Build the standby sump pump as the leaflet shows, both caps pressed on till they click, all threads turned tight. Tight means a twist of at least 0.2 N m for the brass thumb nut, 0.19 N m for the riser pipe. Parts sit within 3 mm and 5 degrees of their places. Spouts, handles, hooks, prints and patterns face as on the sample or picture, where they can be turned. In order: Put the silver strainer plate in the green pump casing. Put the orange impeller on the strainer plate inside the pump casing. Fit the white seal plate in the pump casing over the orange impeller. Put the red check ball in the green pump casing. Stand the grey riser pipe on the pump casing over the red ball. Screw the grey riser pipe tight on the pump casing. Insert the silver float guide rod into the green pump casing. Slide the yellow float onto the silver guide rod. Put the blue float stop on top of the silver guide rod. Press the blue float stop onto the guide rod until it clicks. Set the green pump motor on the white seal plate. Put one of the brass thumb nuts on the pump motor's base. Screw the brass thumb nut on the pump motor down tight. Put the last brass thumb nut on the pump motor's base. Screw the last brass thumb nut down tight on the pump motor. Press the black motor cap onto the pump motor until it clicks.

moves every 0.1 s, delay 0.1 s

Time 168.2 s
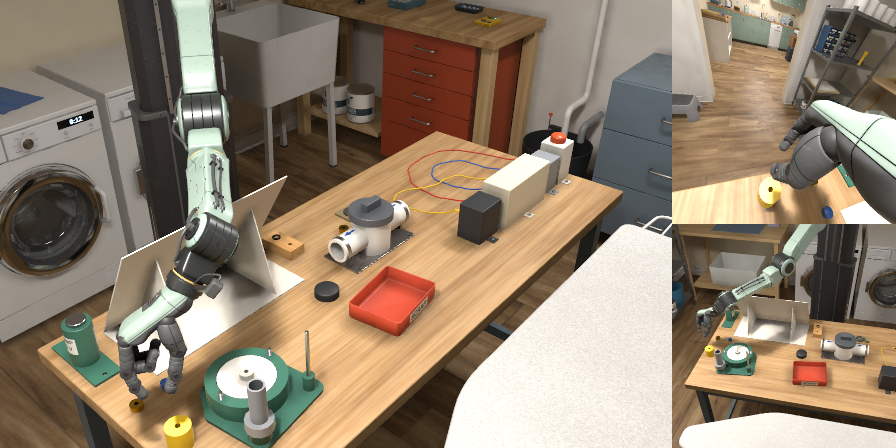C532 R427706456508595469404500473013t520534649i521578650m508552590r487549580e437631568

hold
hold
hold
B501500500
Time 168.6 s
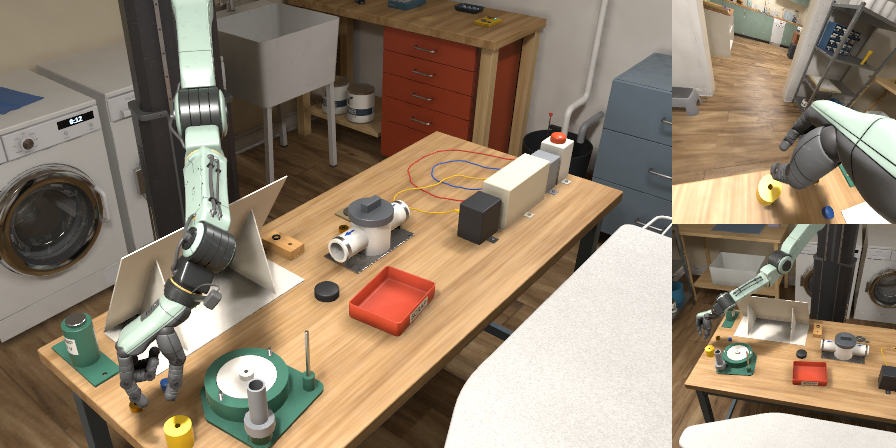C532 R427708456508595470404500473013t520534649i521578650m508552590r487549580e437631567

B509500500
B522500500
B532500501
R503504496 B533500501
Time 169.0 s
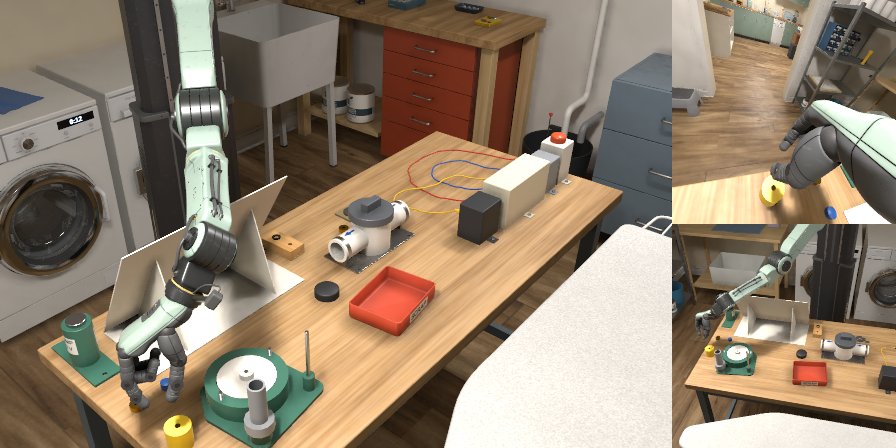C532 R429707452509595470404500473013t520534649i521578650m508552590r487549580e441631560

B526500501
hold
hold
hold
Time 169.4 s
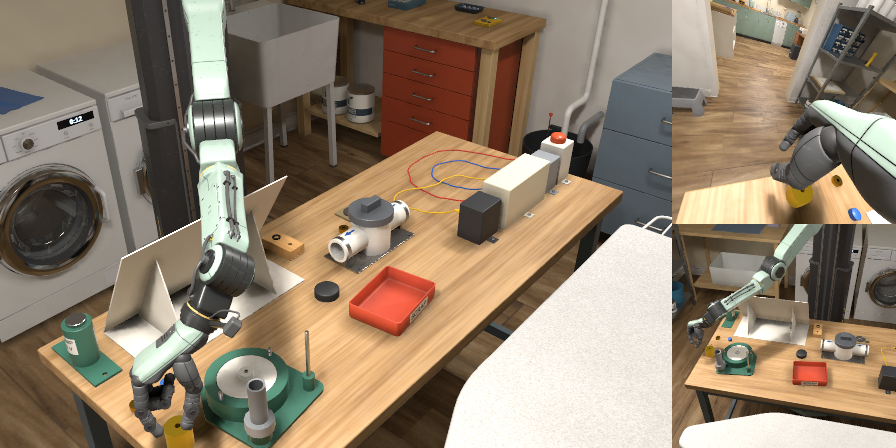C532 R436709442508595471404500473013t520534649i521578650m508552590r487549580e445630554

hold
hold
hold
hold
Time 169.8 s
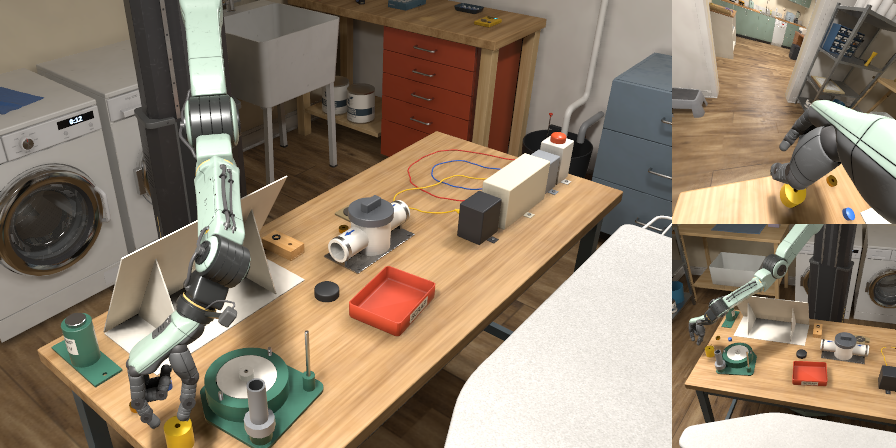C532 R435708444508595470404500473013t520534649i521578650m508552590r487549580e445630555

hold
hold
hold
R500503504t500498500i500502500
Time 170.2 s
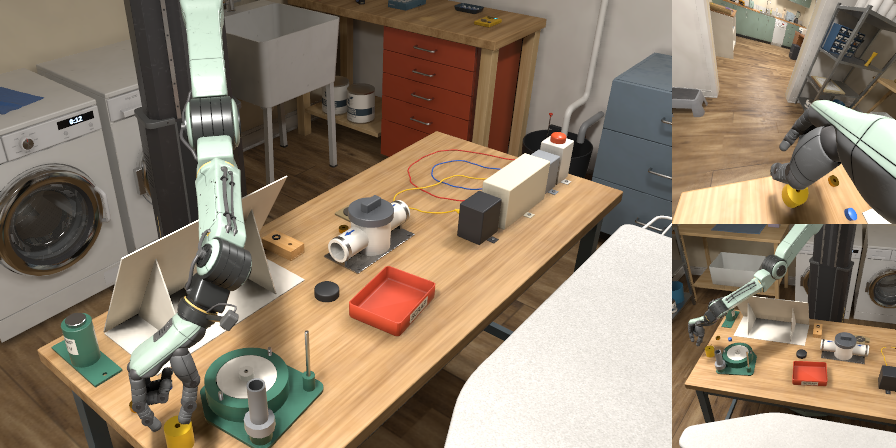C532 R434708444508595470404500473013t520534649i521578650m508552590r487549580e445630555

R498505510t500495500i499506500
R496507517t500491500i499509500
R495506522t500489500i499511500
R494508526t500489500i499511500
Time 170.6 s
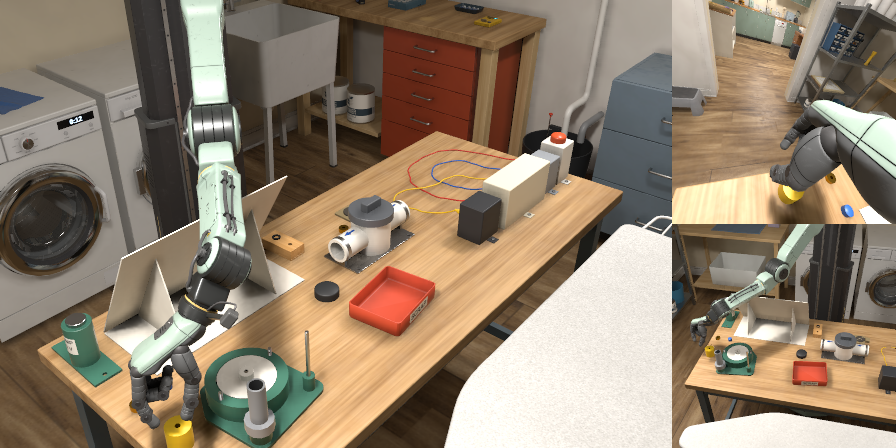C532 R434710449508595470404500473022t520527649i520585650m508552590r487549580e443640563

R494510527t500489500i500511500
R494512526
R495513523i500504500
R497515515
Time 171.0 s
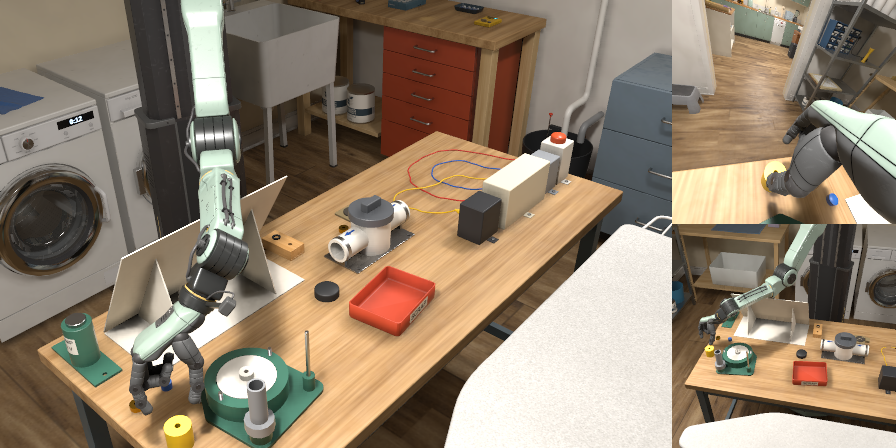C532 R431715462508595470404500473040t519515649i520597650m508552590r487549580e441650576

R499517507
R500515502
R501511499
hold
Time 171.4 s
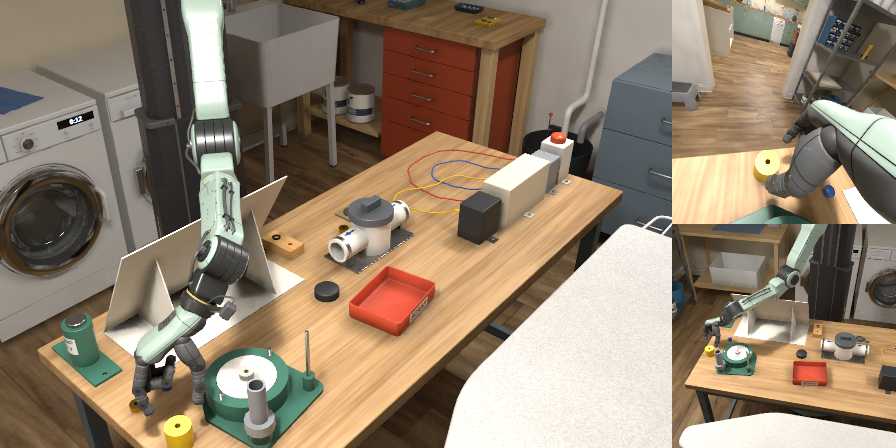C532 R431721463508595470404500473041t519515649i519598650m508552590r487549580e441651576

R500501500
hold
hold
R502510496
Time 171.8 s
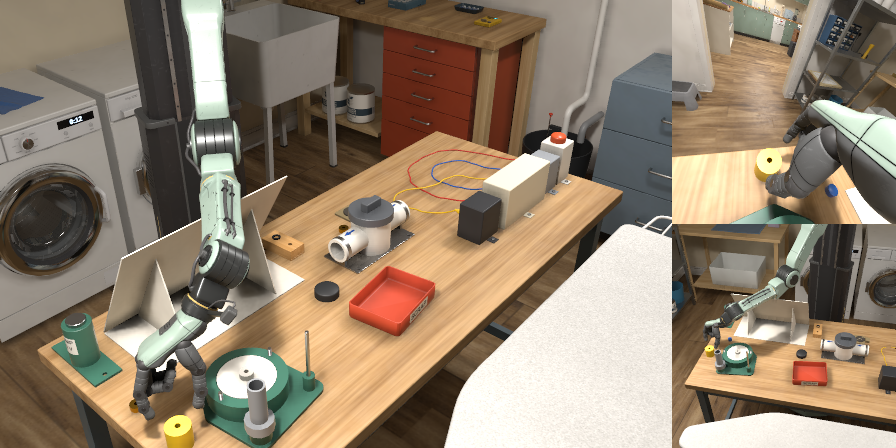C532 R431722463508595470404500473041t519515649i519598650m508552590r487549580e441651576

R504520493
R504521493
R502518494t500503500i500498500
R501512496t500506500i500495500
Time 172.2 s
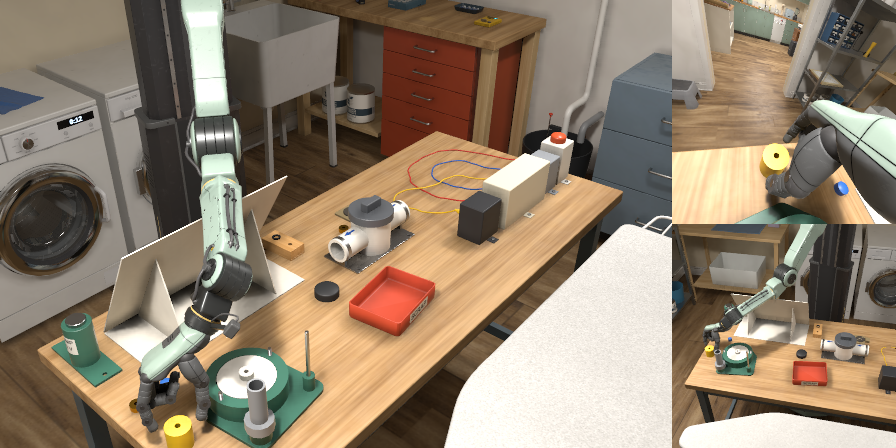C532 R432729461508595470404500473041t519515649i519598650m508552590r487549580e443645569

R500506498t500506500
R500502500t500505500i500495500
Rt500504500i500495500
Rt500503500i500495500
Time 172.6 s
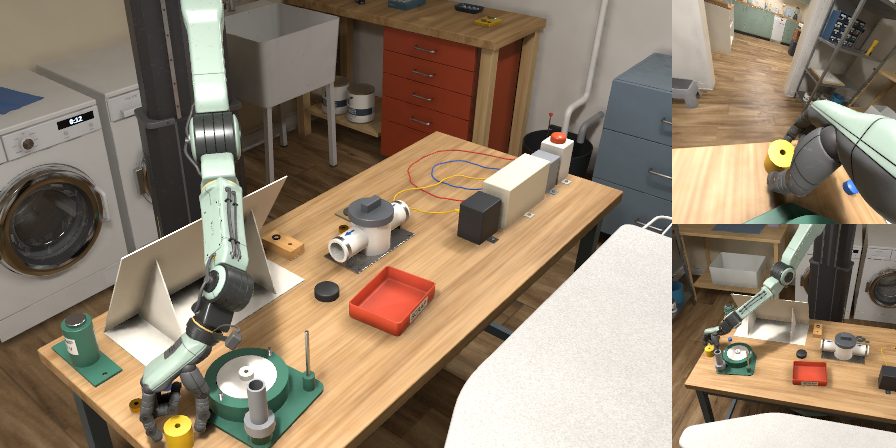C532 R432732460508595470404500473031t519522649i519591650m508552590r487549580e443643567

Rt500503500i500495500
Rt500503500i500495500
Rt500504500i500495500
Rt500504500i500494500
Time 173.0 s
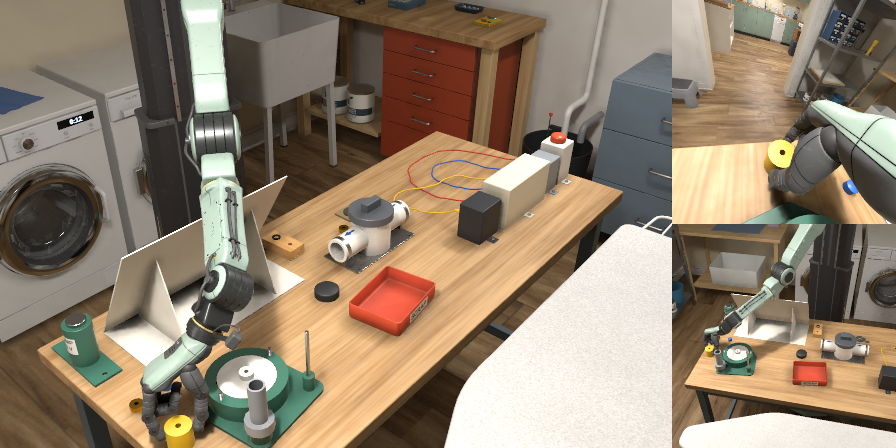C532 R432732460508595470404500473026t519524649i520586650m508552590r487549580e443643567

Rt500503499i500496499
Rt500508498i501491498m500500497r500500497
Rt501514497i502486496m500499496r500500496
Rt501515497i502486497
Rt501516497i502485497m500500496r500500497
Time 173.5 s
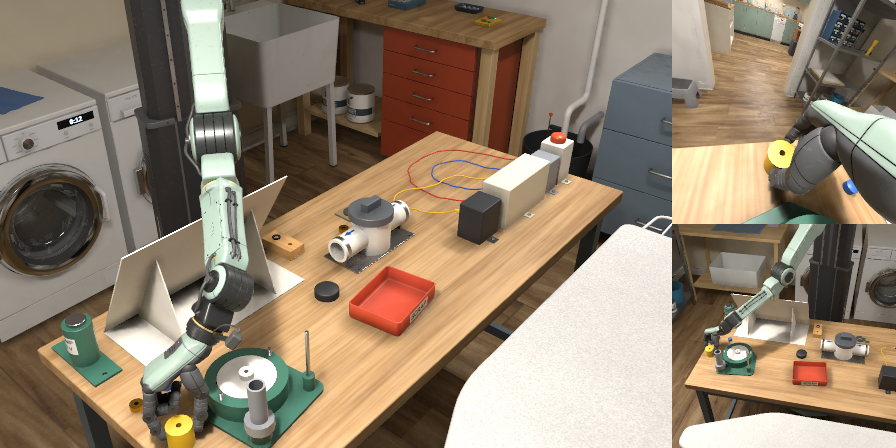C532 R432732460508595470404500473023t519525648i520584650m508552586r487549576e443643567

Ri502486497m500500496r500500497
Rm500500496r500500497
Rm500500496r500500497
R500498500m500500496r500501497
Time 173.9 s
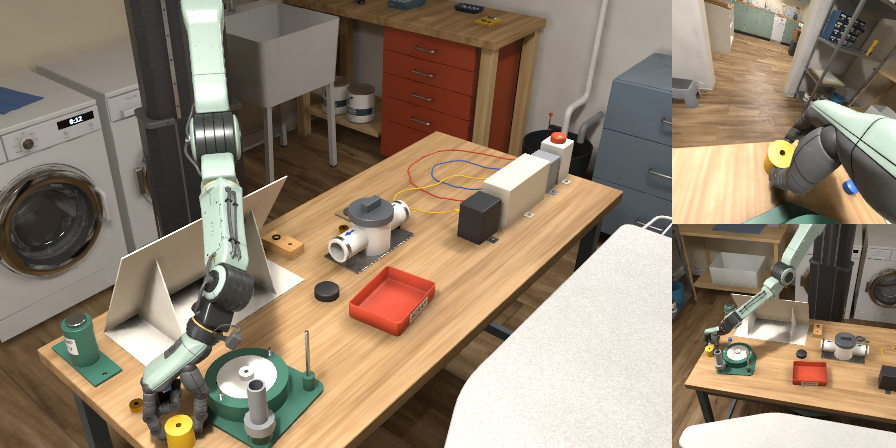C532 R432732460508595470404500473023t519526648i520584650m508552582r487549573e443643567

R500488500
R501476500m500500497r500501497
R504469498500501500500
R508467494m500501498r500501497
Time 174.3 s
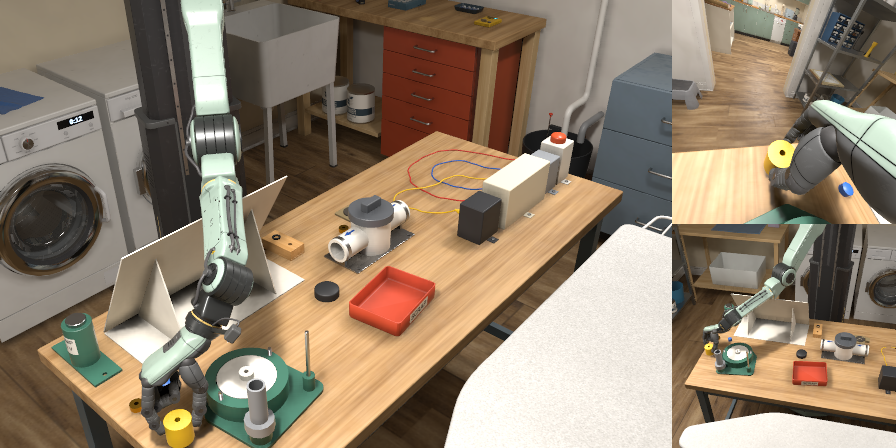C532 R432725460508595470404500473023t519526648i520584650m509552578r487550570e443647571

R519466486500502500500
R529465479501504500500
R534463476501504500500m500501499r500501499
R535463477500504500500
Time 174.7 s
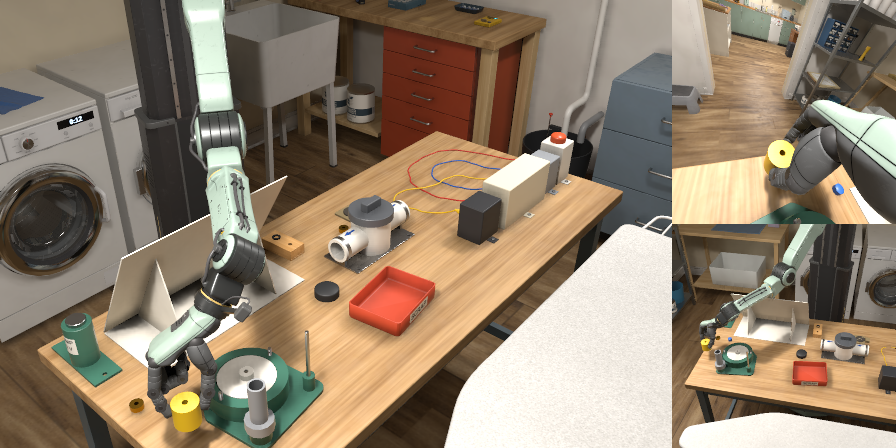C532 R442710453507595470403500477023t519526648i520584650m508553577r487551567e449638562

R536462482500505500500
R538462490500505500500
R539467506500505500500
R537475523501506500500
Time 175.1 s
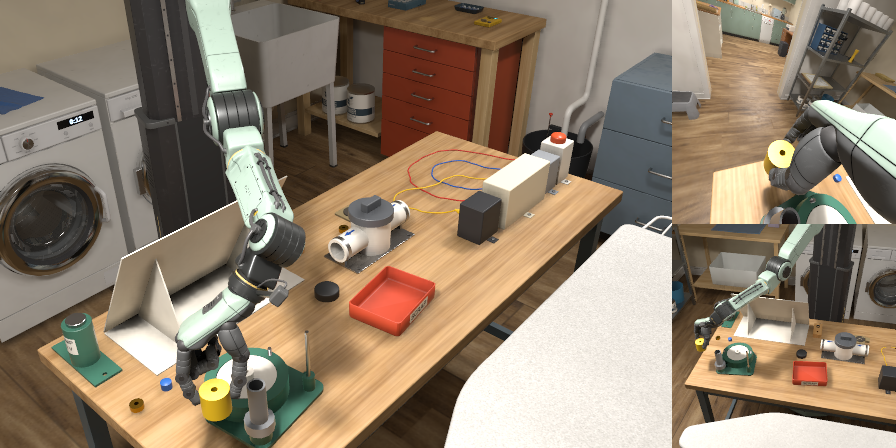C532 R458693447505595469401500484024t519526648i520584650m508554576r487552567e459626554

R529484533500505500500
R521492538500504500500
R517498543501504500500
R518499547501504500500
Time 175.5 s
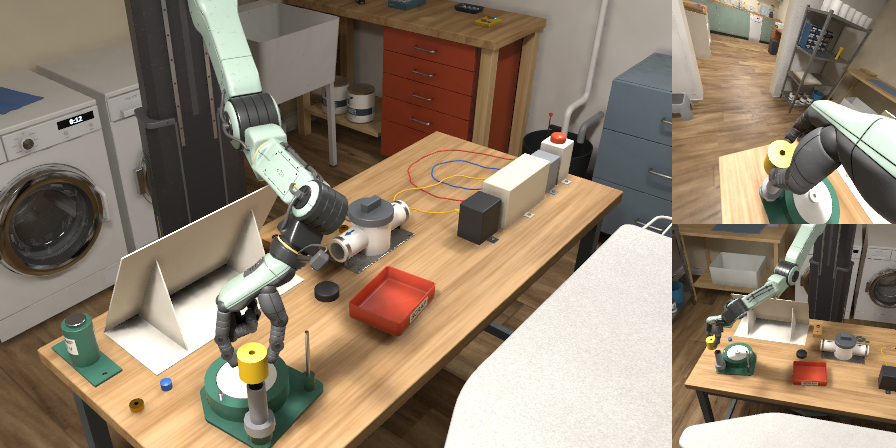C532 R470687461503595469400500492024t519526648i520584650m508554576r487552567e464636566

R519501550500504500500
R519504550500504500500
R515510541501503500500
R508517524501502500500
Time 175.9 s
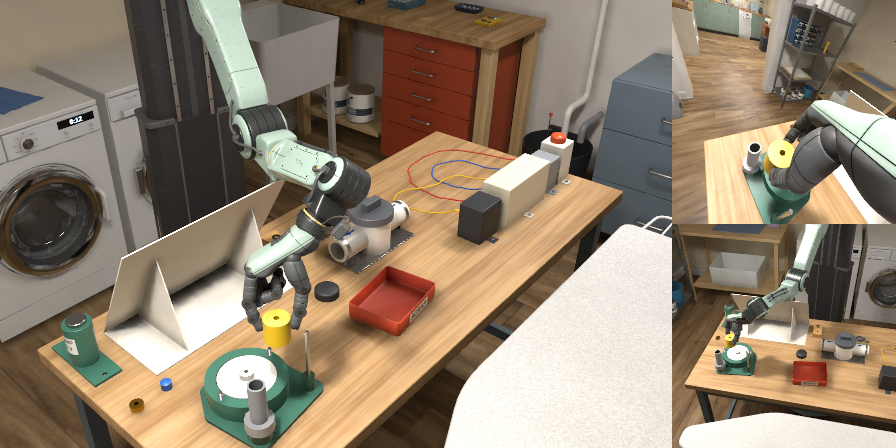C532 R479688484501595468400500498024t519526648i520584650m508554576r487552567e465647579

R502518509
R499511502
hold
hold
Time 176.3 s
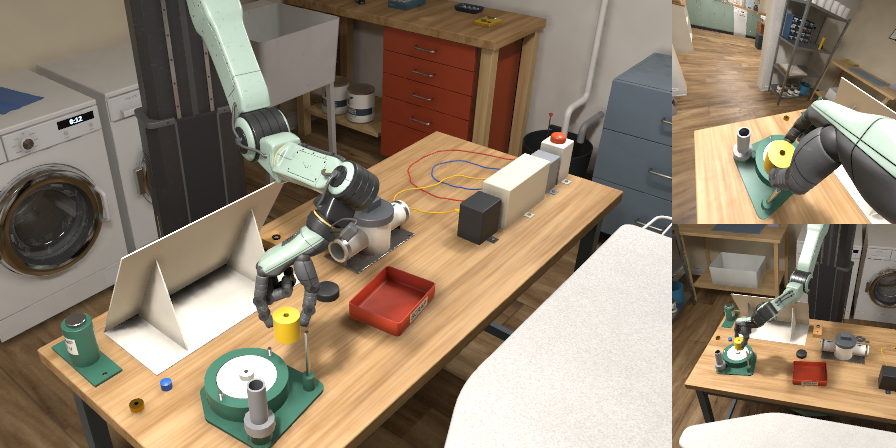C532 R480693486500595469400500499024t519526648i520584650m508554576r487552567e465648581

hold
hold
R508501505
R517501510
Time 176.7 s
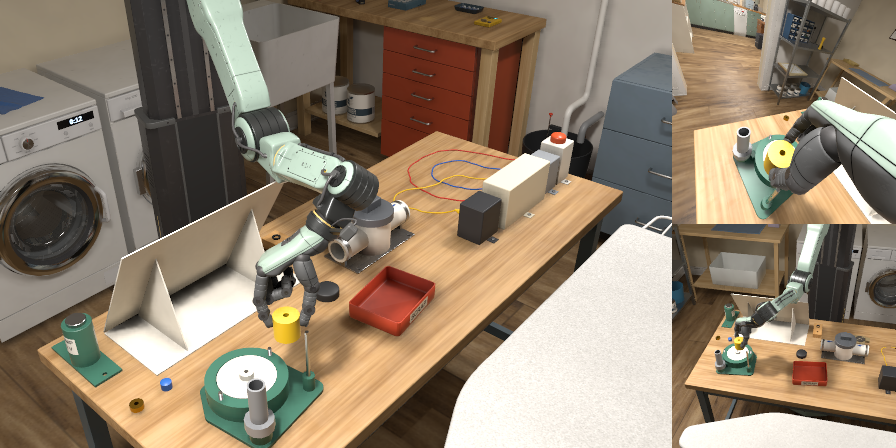C532 R481693487501595469400500499024t519526648i520584650m508554576r487552567e465648581

R520501513499500501500
R518501512
R511504507
R504505502
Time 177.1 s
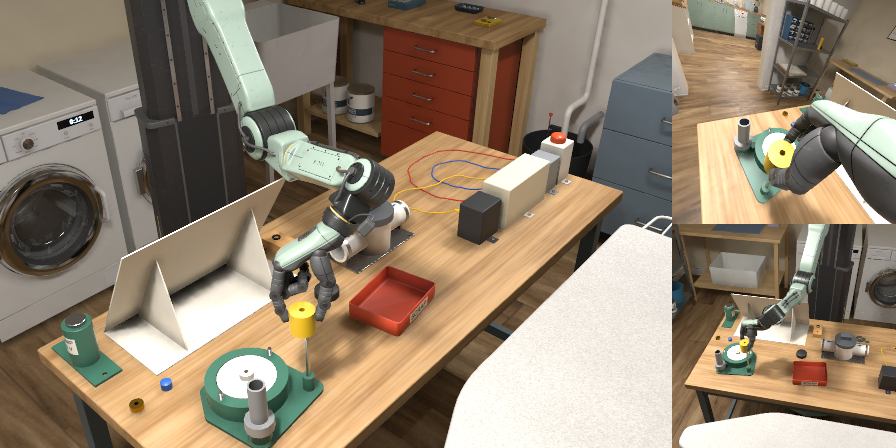C532 R488694491500595468400499499024t519526648i520584650m508554576r487552567e469648583

R499506499
R499506499500500499500
hold
hold
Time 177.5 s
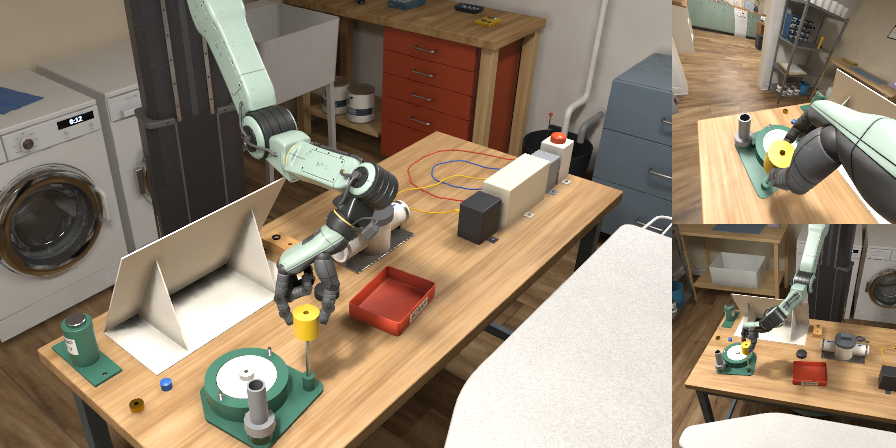C532 R488696491500595468400500499024t519526648i520584650m508554576r487552567e469648583

hold
hold
R499512500
R500524500
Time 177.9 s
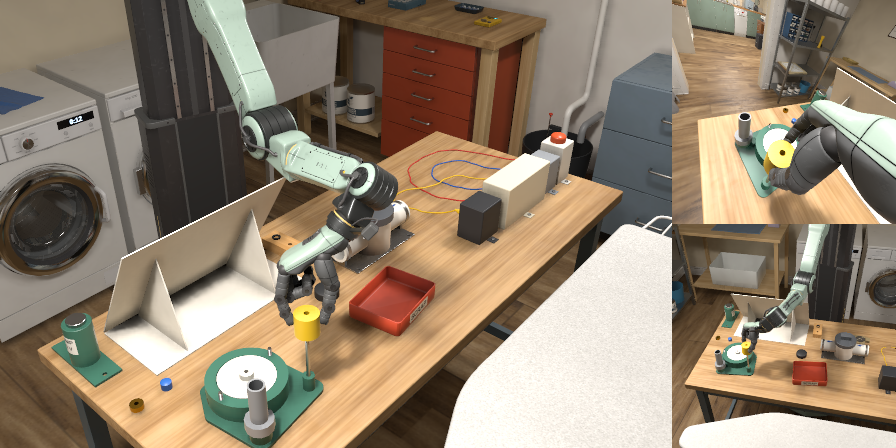C532 R488698491500595468400500499024t519526648i520584650m508554576r487552567e468648583

R500528500
R501526500
R500526500
R500527500
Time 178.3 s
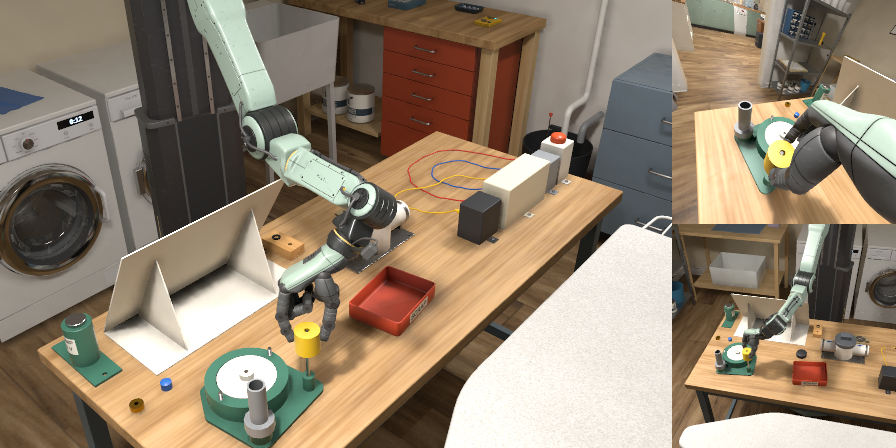C532 R488710491500595468400500499024t519526648i520584650m508554576r487552567e469647583

R500527500
R500525500500500500500
R500518500
R500511500
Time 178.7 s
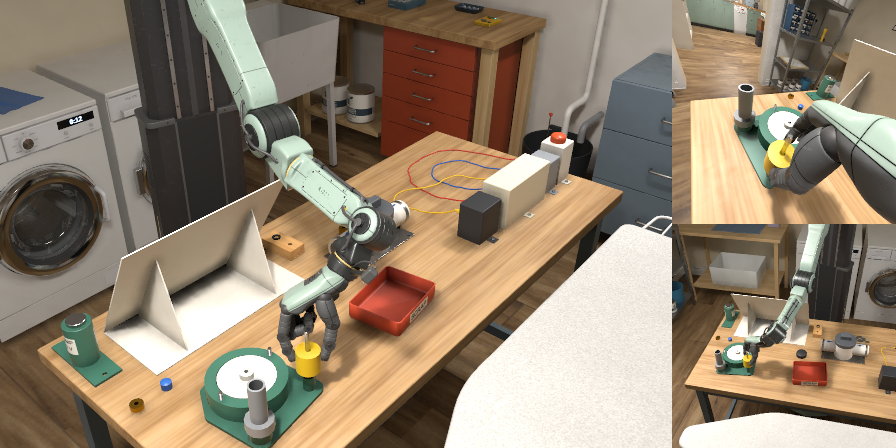C532 R488720491500595468400499499024t519526648i520584650m508554576r487552567e470645581

Rt502515497
hold
hold
hold
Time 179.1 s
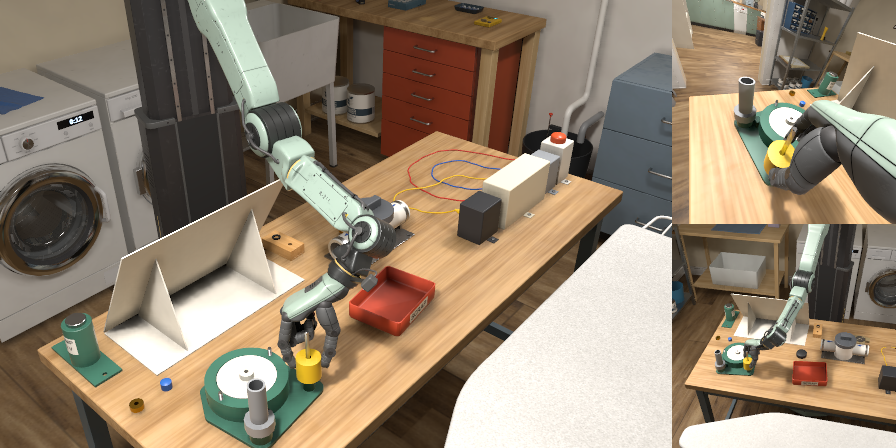C532 R488722491500595468400500499024t520526648i520584650m508554576r487552567e471645581

R500500500500499500500t501512498i501489498
Rt500504499i500496499
R500500500500499500500t500499500i500501500
hold
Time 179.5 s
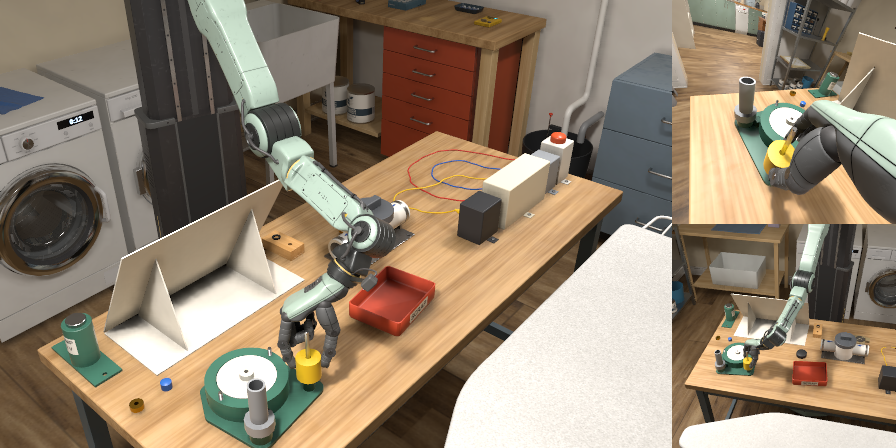C532 R488722491501595468400500498025t520525648i520585650m508554576r487552567e470646581

Rt500499500i500501500
Rt500499500
Rt500497500i500503500
Rt500493500i500508500m500499504r500499504
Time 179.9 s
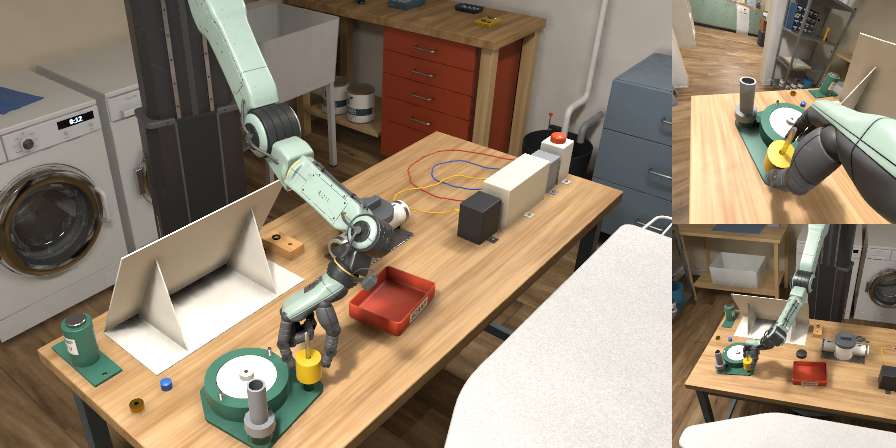C532 R488722491501595468400500497027t520523648i520586650m508554576r487552567e470646581

Rt500492500i500510500m500498508r500498506
Rt500494500m500498509r500499506
Rm499500507r500499507
Rt500503500i500499500m499501507r500499508
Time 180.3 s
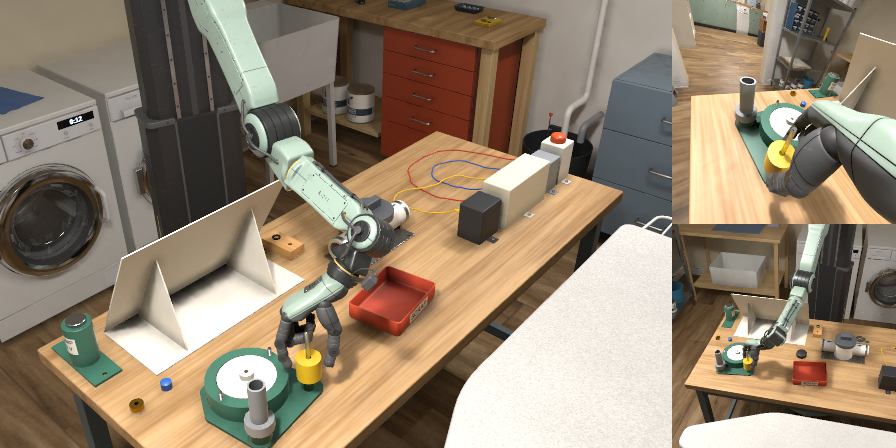C532 R488722491501595468400500497039t519516648i519596650m508552585r487550574e470646581

R500493503t500507500i500495500
R500483506r500499503
R500474509t500507500i500493500
R499470510500501500500t500503500
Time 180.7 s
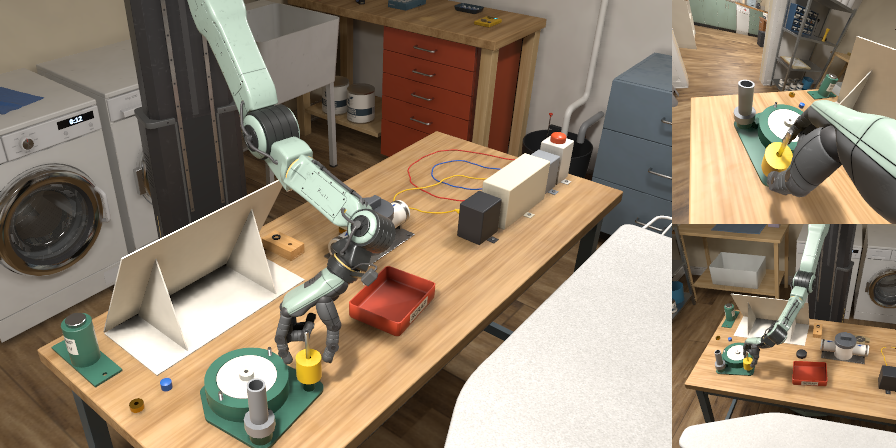C532 R489717492501595468400500497031t519522648i520592650m508552590r487549580e468649585

R500469506498504499500t500503500i500495500
R502470500496507497500t500502500i500495500
R503470494495511495500t500503500i500495500
R503470490494514493500t500503500
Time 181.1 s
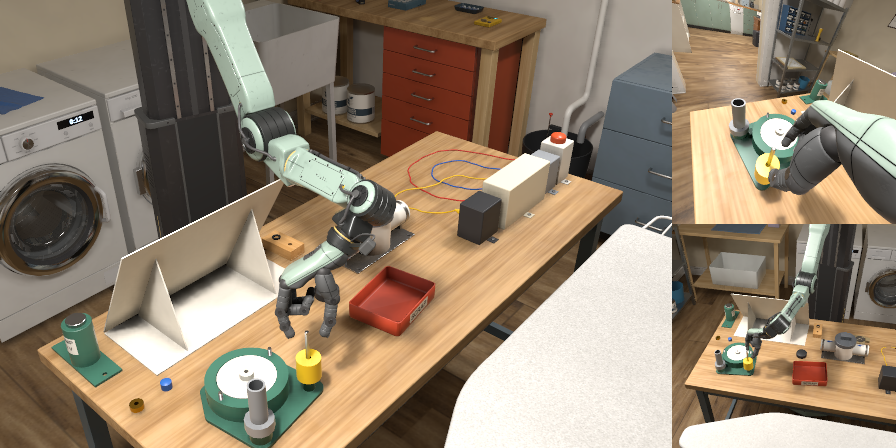C532 R489702493502593463400505507024t519526648i520586650m508552590r487548580e468649585

R503470488493515492500t500501500
R502471488493515493500t500506499i500493499m500500498r500500498
R494476486494516494500t500501500i500499500m501500500r499500500
R483482482496516496500t500503500i500496499m500500499r500500499
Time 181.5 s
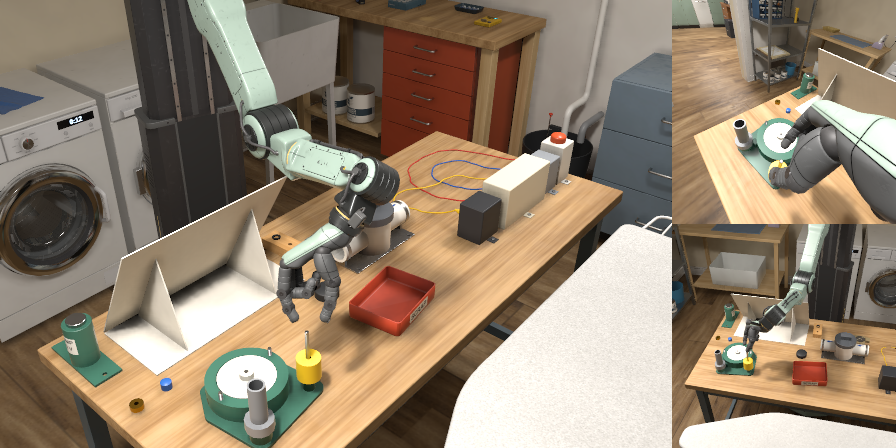C532 R490690488502589454405516526019t519529648i520581650m508552589r487548579e470645579

R470494481499514500500t500499501i500503501m500500501r500500501
R460508482502510504500i500502500
R456518484504507506500
R455522486505504507500
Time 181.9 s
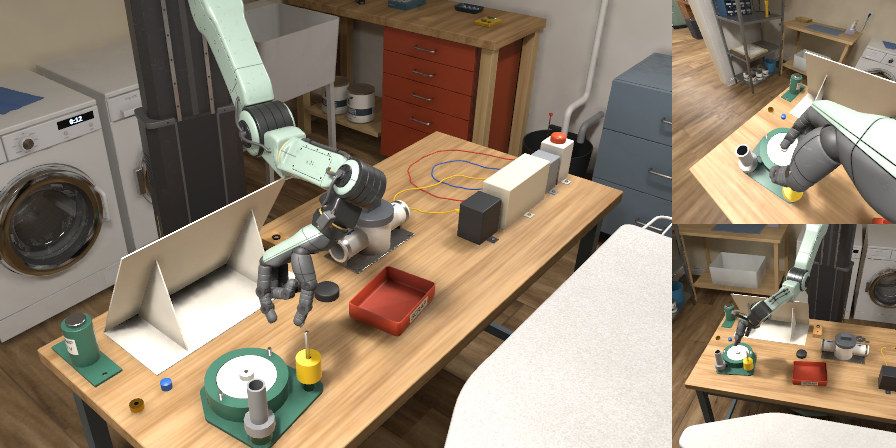C532 R475690481492588454411514544020t519529649i520583650m508552589r487548579e466640571

R456524488506503507500
R456525490507502507500
R455525494508501505500
R455526500510500502500
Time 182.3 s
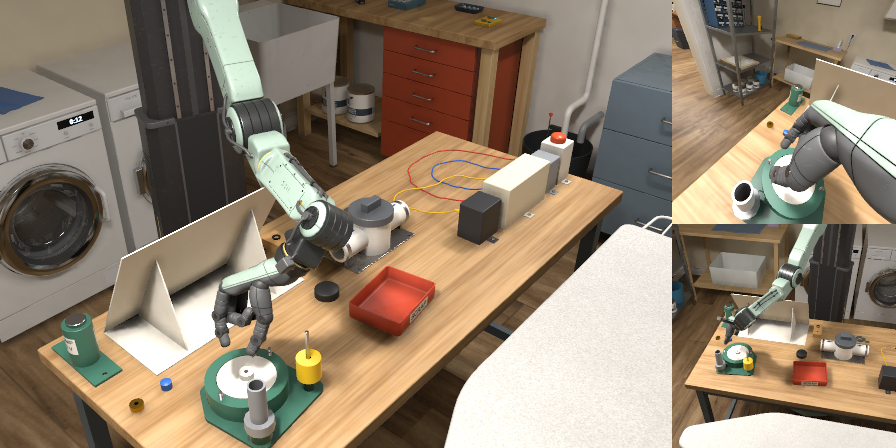C532 R455701476481591464412501548020t519529649i520583650m508552589r487548580e461635563

R455525507511498499500
R456525514512497496500
R458525521513496494500
R461523525514495492500
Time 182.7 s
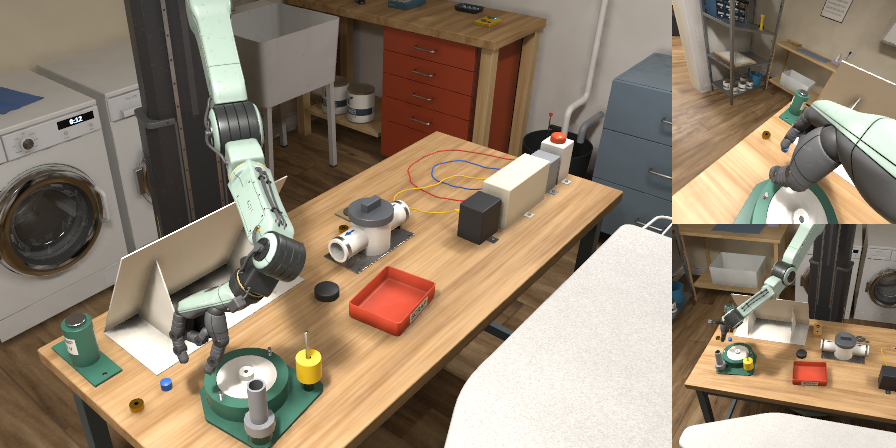C532 R435713481485597480411496545020t519529649i520583650m508552589r487548580e450639564

R464525526513495491500
R468527523511495492500
R478526516508497495500
R489523508505499498500
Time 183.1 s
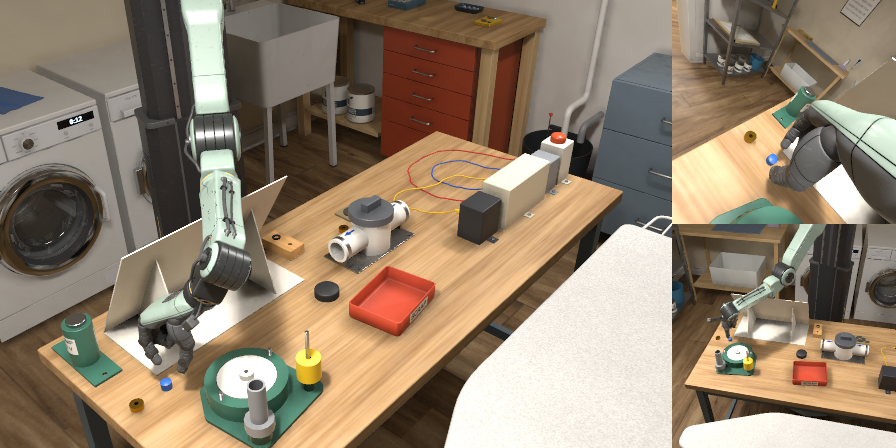C532 R421724493499600497407500538020t519529649i520583650m508552589r487548580e440645569

R497515502
R500506500500500500500
hold
hold
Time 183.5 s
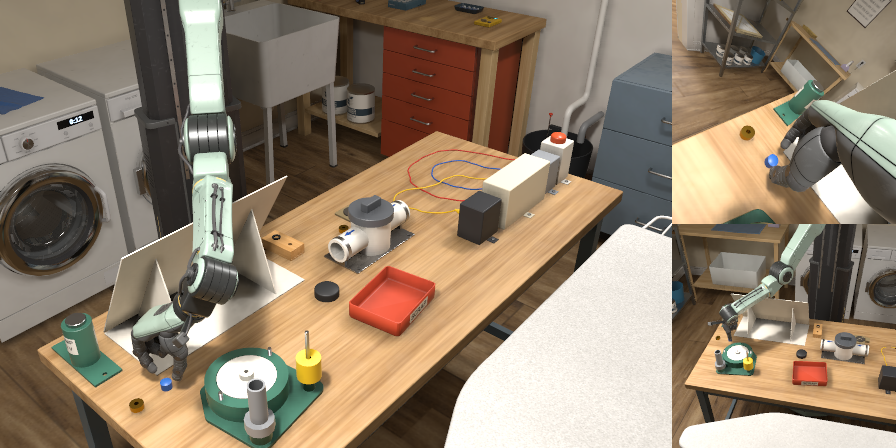C532 R420730494500600500407500537020t519529649i520583650m508552589r487548580e440644567

hold
R500501500
R501507499
R501512499
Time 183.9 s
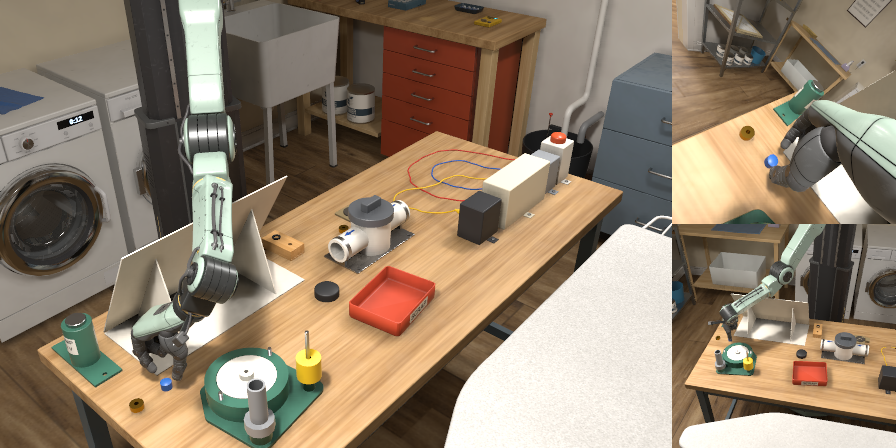C532 R419731494500600500407500537020t519529649i520583650m508552589r487548580e440643566

R500512500
R500511500t500503500
R500508500t500506500i500496500
R500505500
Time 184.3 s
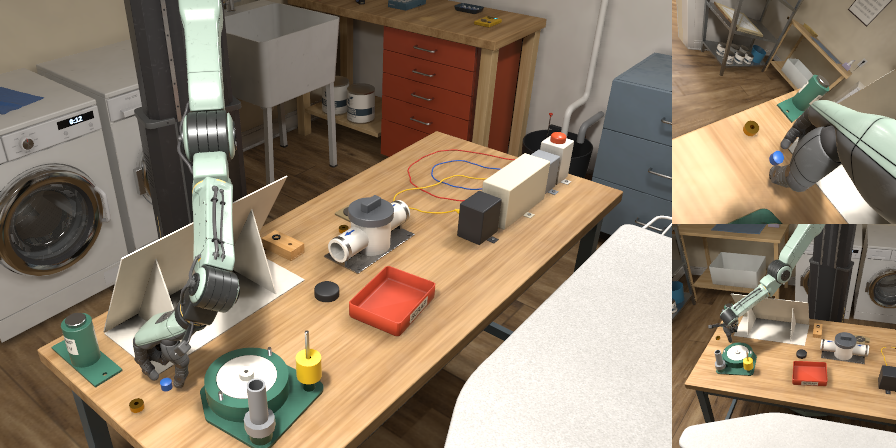C532 R420735494500600500407500537019t520530649i520583650m508552589r487548580e441640563

Rt500505500
R500500500t500505500i500496500
Ri500496500
Rt500505500i500496500
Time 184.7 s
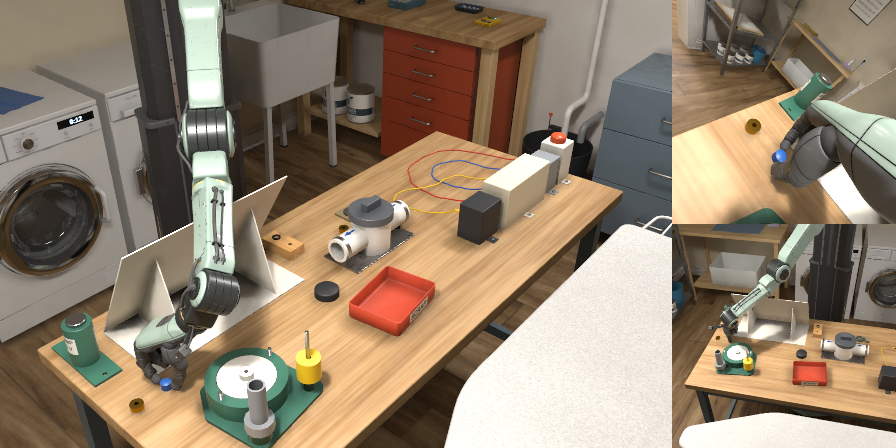C532 R420736494500600500407500537009t520537649i521579650m508552589r487548580e441639562

Rt500505500i501496500
Rt500502499i500498499
Rt500507498i501493498m500500498r500500498
Rt501512496i502487496m500500496r500500496
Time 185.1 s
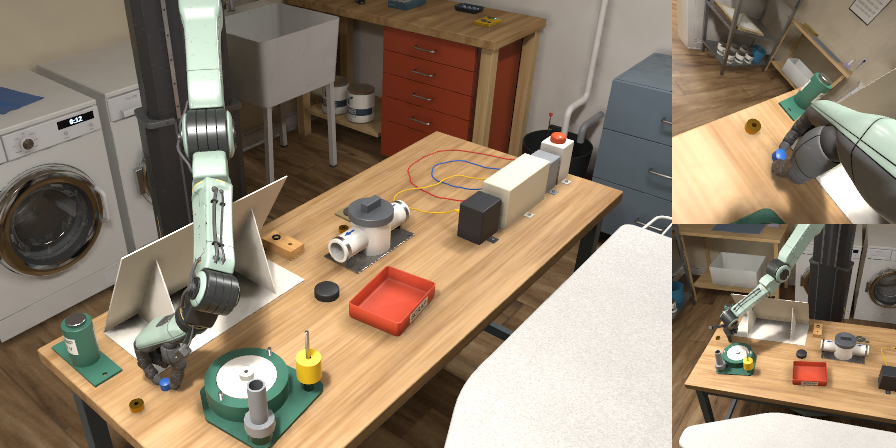C532 R420736494500600500407500537006t520539649i521577650m508552589r487548580e441639562

Rt501515495i502486496
Ri502486496m500500496r500500496
Rm500500496r500500497
Rt502511497i502488497m500500496r500500497
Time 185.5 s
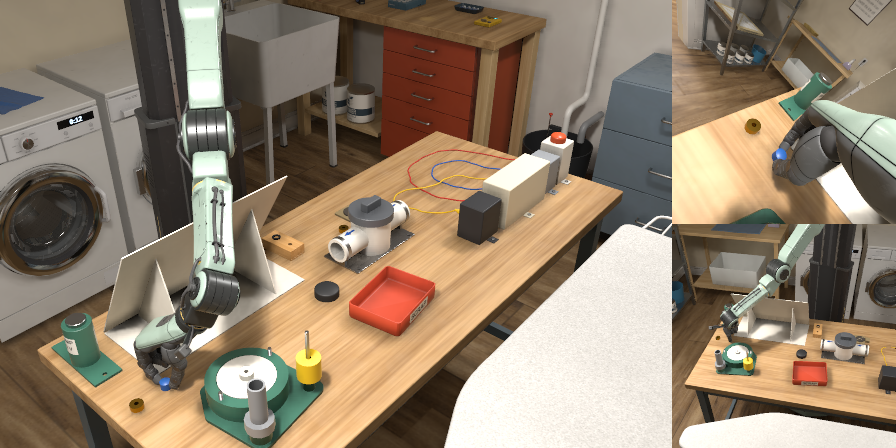C532 R420736494500600500407500537004t519540648i521576650m508553585r487548575e441639562

Rt501507498i501493498m500500496r500501497
Rt501505499i500494499m500500496r500501497
Rr500501497
Ri501494499m500501497r500501497
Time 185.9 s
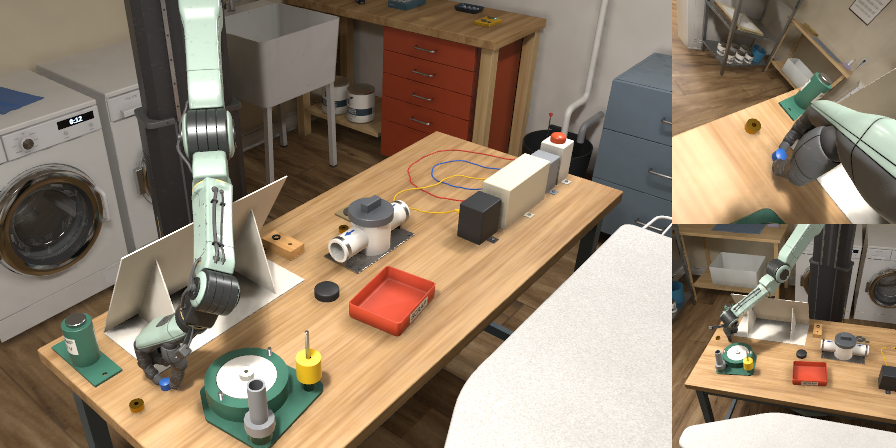C532 R420736494500600500407500537006t519540648i521576650m508553579r487549571e441639562

Rr500501498
hold
hold
hold
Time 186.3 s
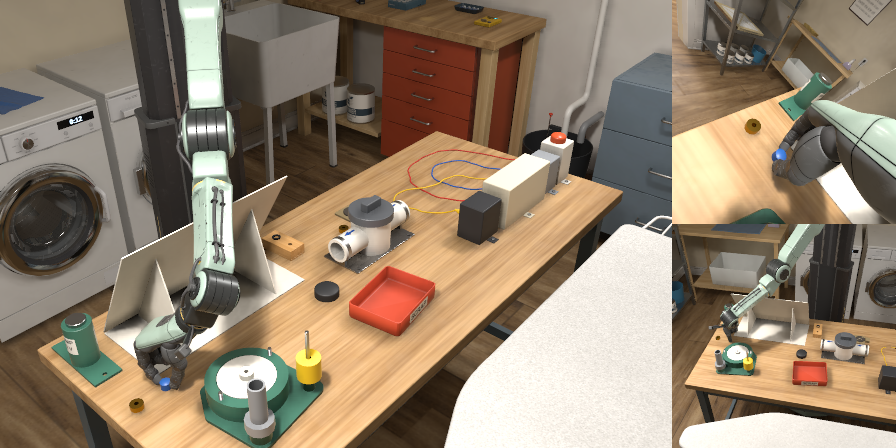C532 R420736494500600500407500537006t519539649i521576650m508554577r487550569e441639562

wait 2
R500489500
R500478499
R503473498500498500500t502507498i501493498r500501499
R507472495500496500500t502509498i501492498m500500499
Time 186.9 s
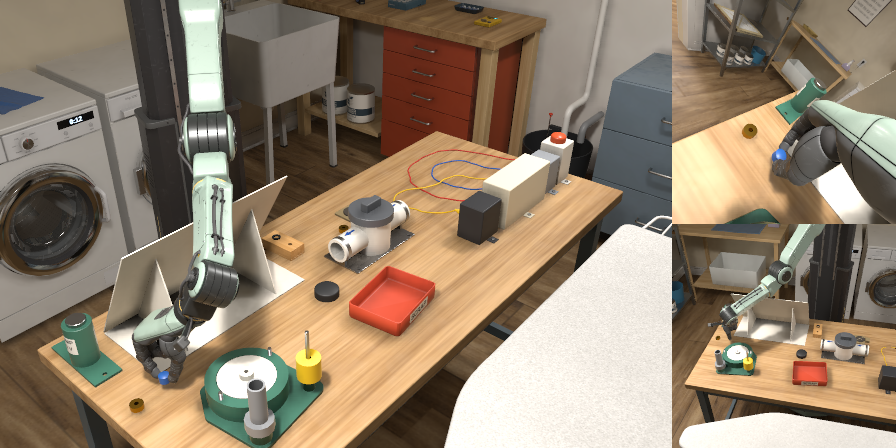C532 R420728493500600500407500536006t520539649i521576650m508554577r487551568e440644567

R518475486500492500500t502510497i501490497
R528478476500487500500t501512497i501489497
R534479473500484500500i502488496
R537480477500483500500
